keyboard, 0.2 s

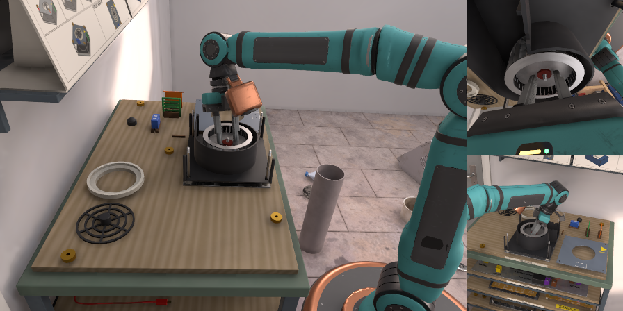R 16 468 770, 14 91 -39, 95 -1 30, 34. Camera 560, 4 56 83, 100 -7 0

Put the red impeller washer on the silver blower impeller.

> z3
